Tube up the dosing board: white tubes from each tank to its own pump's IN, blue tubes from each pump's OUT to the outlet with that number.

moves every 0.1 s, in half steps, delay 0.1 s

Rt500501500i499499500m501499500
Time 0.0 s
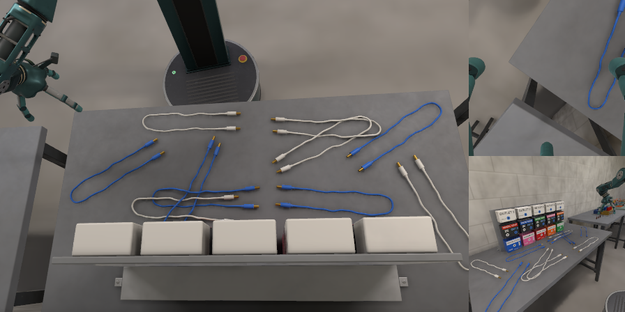C570 R340705368500600500515500401148t500416653i573542653m427542653e376629404

Rt500507501i491495501m509495501
Rt500527506i474485506m526485506
Rt500542506i471483505m529483505
Rt500543502i472484501m528484501
Rt500546492i473484497m527484497
Rt500546481i478487495m522487495
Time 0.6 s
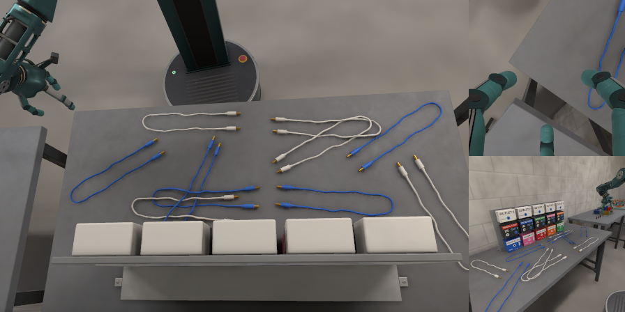C570 R340705368500600500515500401067t500464658i539522657m461522657e376629404

Rt500543472
Rt500535466
Rt500526471
Rt500516481
Rt500506488
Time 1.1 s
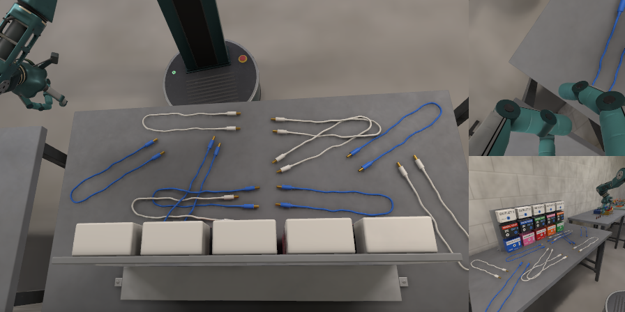C570 R340705368500600500515500401033t500526616i521512653m479512653e376629404

hold
Rt500500496
R498506500498492494500t500500497
R496518500493478486500
R496526504493468482500
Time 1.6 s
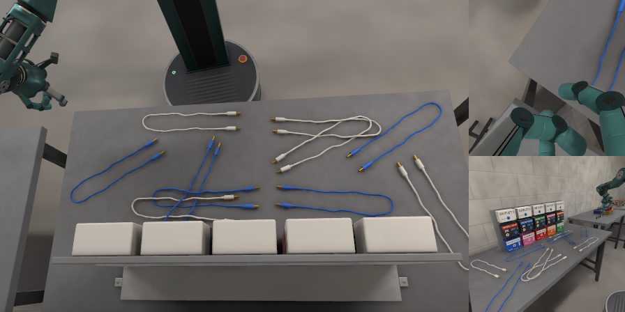C570 R340706368503600499518499402035t500529605i521512653m479512653e375630404

R496518504495476486500
R498508502498490494500
Rt500500501
hold
Rt500500502
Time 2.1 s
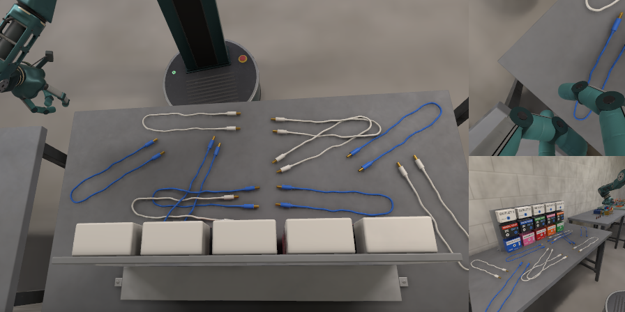C570 R339709368511599497531494405035t500529605i521512653m479512653e374631405

Rt500500501
R500508502498492494500
R500518508495480486500
R499520510495480486500
R498510504496488492500
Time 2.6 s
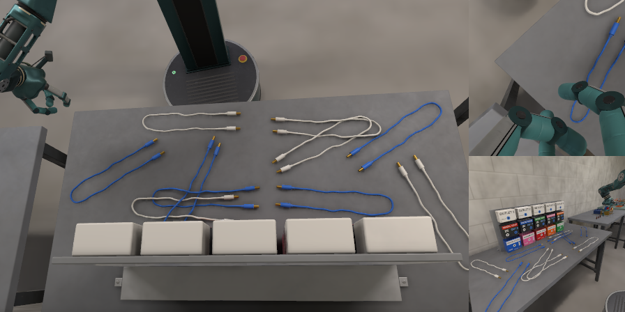C570 R340712369517598496539490408035t500529606i521512653m479512653e373632407

R500502500498496498500
hold
hold
hold
hold
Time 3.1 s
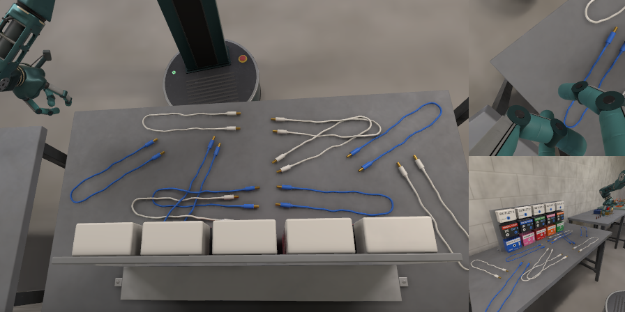C570 R340712369519598496541488410035t500529606i521512653m479512653e373632407

hold
R500504500500500498500
R498510502500498496500
R498516506498496494500
R497522510496494492500
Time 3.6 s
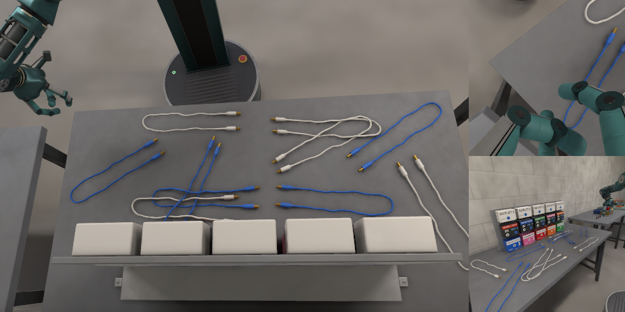C570 R339714370521598496542487410035t500529606i521512653m479512653e373636407

R497526514495492490500
R497534518495488488500e493548520
R497536520493486486500e494564526
R500542526491486484500e494570532
R502544532491484484500e496572536
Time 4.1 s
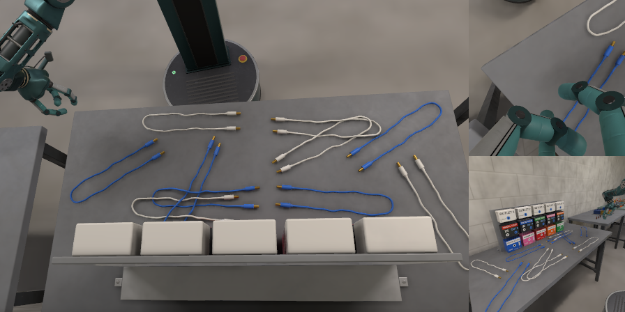C570 R339723375533594493549477416035t500529606i521512653m479512653e370648413

R504546542489482483500
R507546548487480483500
R511546553487478483500
R515546559487474483500
R522544567485474485500
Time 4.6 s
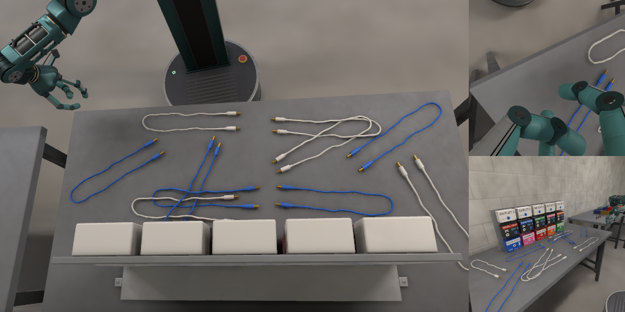C570 R342734387548587491559460430035t500529607i521512653m479512653e371669426

R526540575483472485500
R533536580483470487500
R537530582483470487500
R543528584485470489500
R547522585483468491500
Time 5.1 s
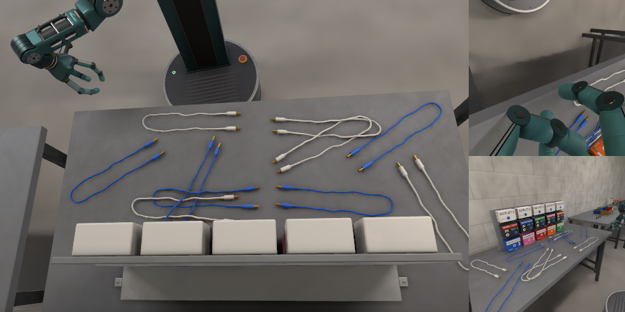C570 R351743408560579493569444454035t500529606i521512653m479512653e381689444

R551518585484468493500
R553514585486470495500
R553508581486470497500
R553504577486470497500
R552500571488472499500
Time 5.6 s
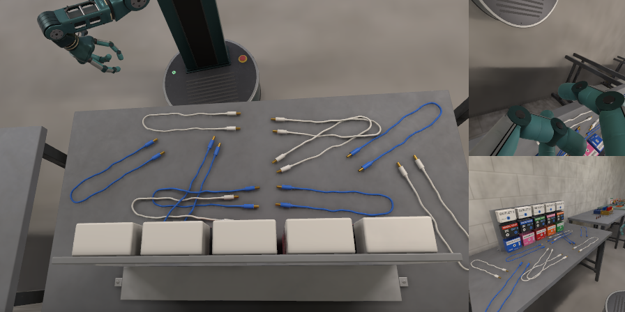C570 R364746429564576499575437482035t500529606i521512653m479512653e396701460

R552500565490474499500
R547496557490476501500
R543494552492478500500
R539494544494480500500
R532494536494484500500
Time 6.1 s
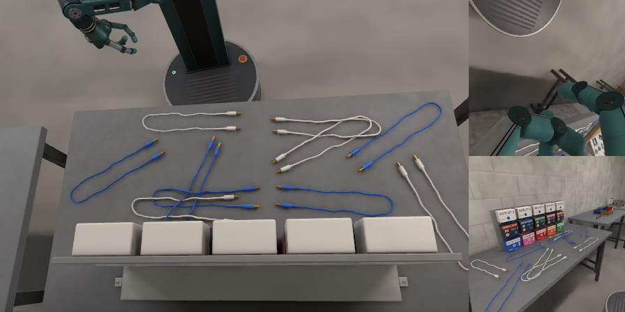C570 R376745443563577506577436502035t500529607i521512653m479512653e408705468

R526494529496486500500
R519496521498490500500
R513498513498494500500
R506498506
hold
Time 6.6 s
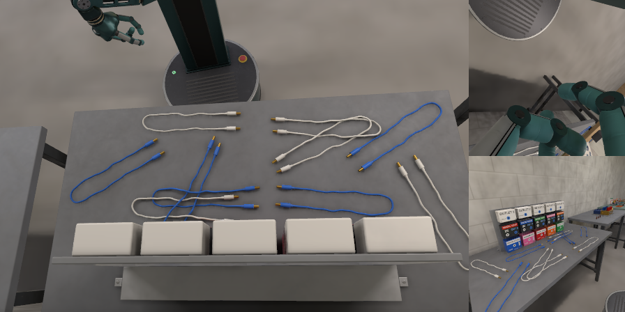C570 R381744449562578509577437511035t500529607i521512653m479512653e416706473

hold
R500500500
hold
B500500503
B500500511
B500500524
B500500538
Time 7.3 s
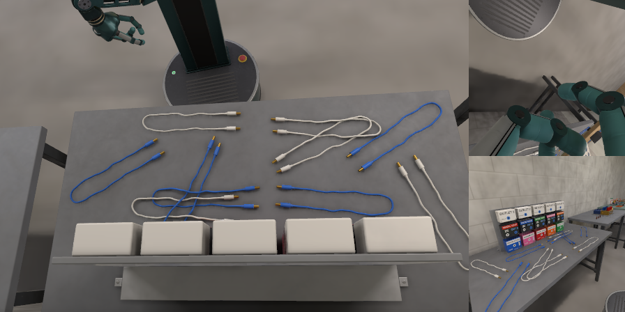C570 R382744448562578511577437514035t500529607i521512653m479512653e417706473

R502500498 B500500549
B500500559
B500500568
R500500500500498500500 B500500574
B500500578
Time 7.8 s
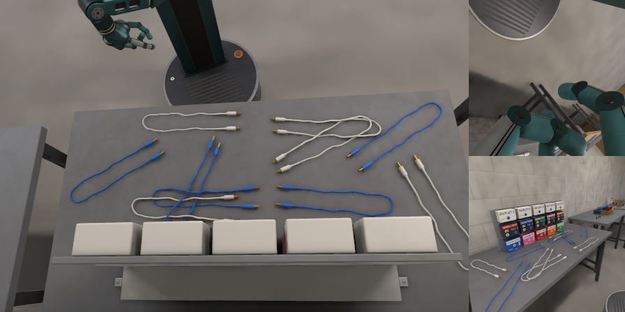C570 R392744442559578522573437528035t500529606i521512653m479512653e421706472

B500500581
B500500581
B500500578
B500500574
B500500569
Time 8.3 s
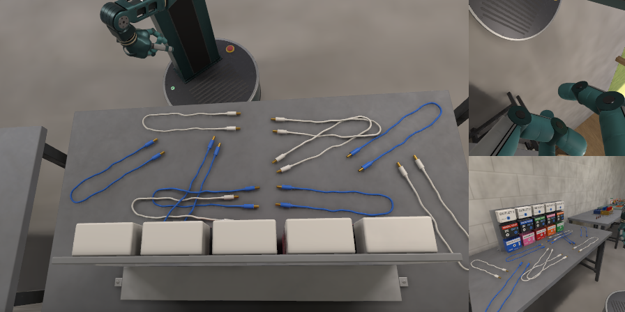C570 R410744436549578540560437549035t500529606i521512653m479512653e428706474

B500500560
B500500550
B500500538
B500500526
R499500502500502500500 B500500512
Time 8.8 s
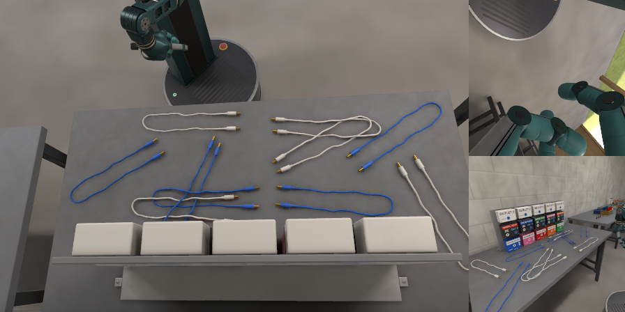C570 R419744435542578547552437558035t500529607i521512653m479512653e431706476

B503500503
B510500499
B519500499
B529500500
B538500500
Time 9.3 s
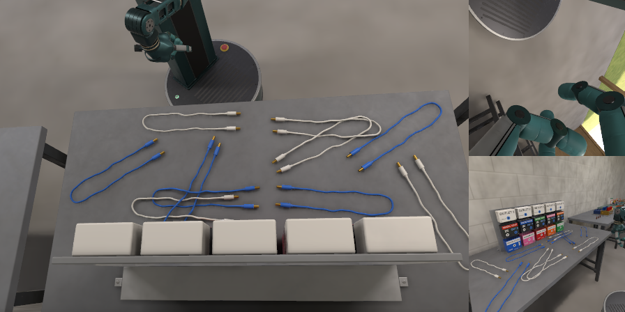C570 R423744432542578547551437558035t500529606i521512653m479512653e434706474

B547500500
B554500500
B559500500
R501500498 B564500500
B568500500
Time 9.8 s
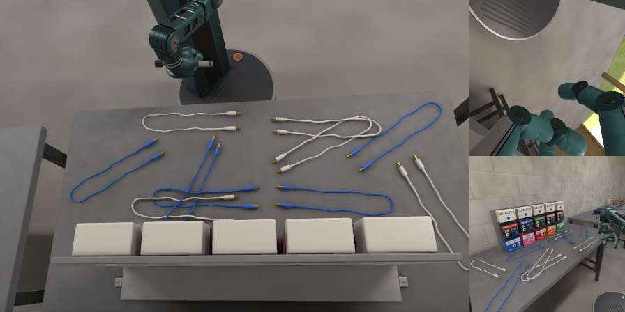C570 R446744412542578547551437558035t500529606i521512653m479512653e458706453

B572500500
B574500500
B573500500
B572500500
B570500500
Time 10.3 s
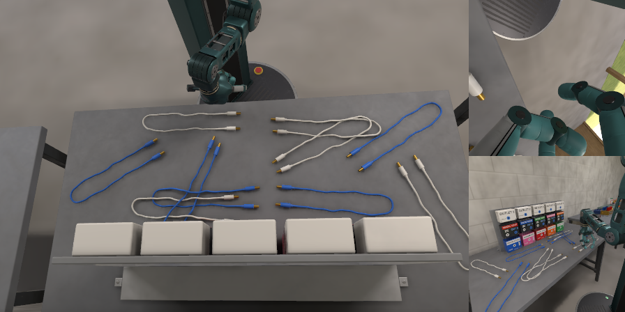C570 R475744387541578547551437558035t500529606i521512653m479512653e486706428

B567500500
B562500500
B556500500
B549500500
B541500501
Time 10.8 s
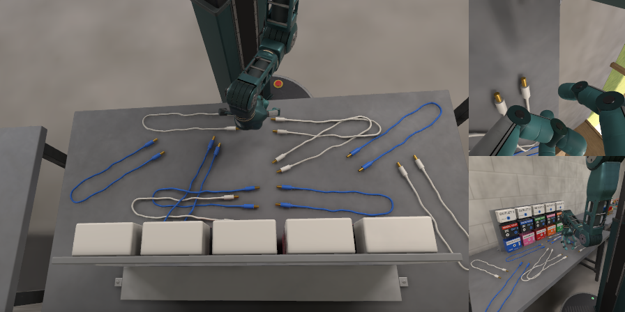C570 R498744367541578547551437558035t500529607i521512653m479512653e509706408

B533500501
B524500500
B514500500
B505500499
B500500493
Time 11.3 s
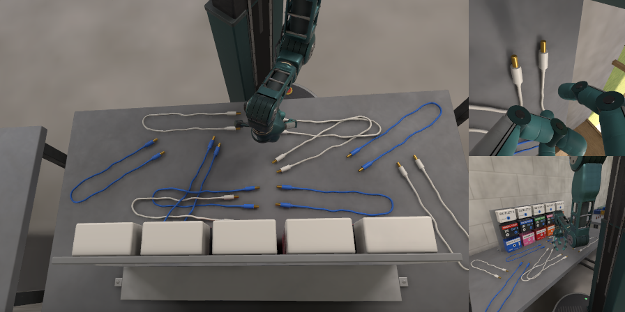C570 R507744359541578547551437558035t500529606i521512653m479512653e518706400

B499500482
B500500469
B500500458
R499500497 B500500449
B500500440
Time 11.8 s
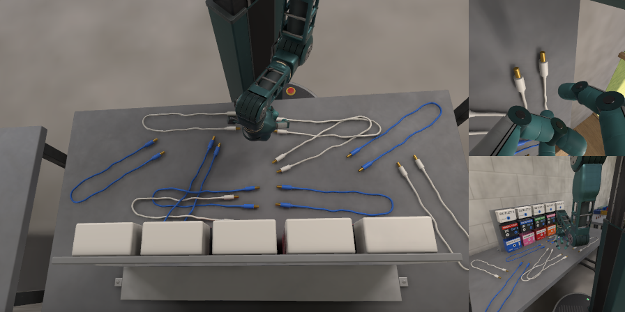C570 R500744360546578543557437553035t500529606i521512653m479512653e516706400

B500500432
B500500426
B500500421
B500500419
B500500417
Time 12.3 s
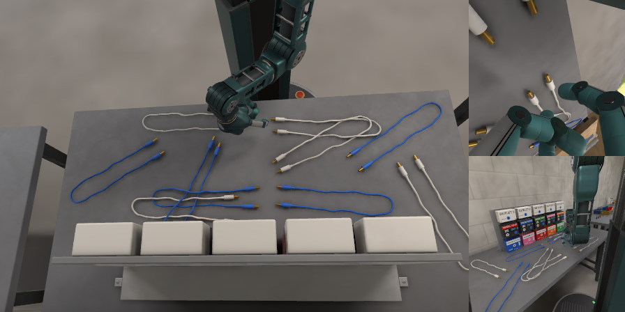C570 R485744363555578530568437537035t500529607i521512653m479512653e511706398

B500500418
B500500419
B500500422
B500500428
B500500436
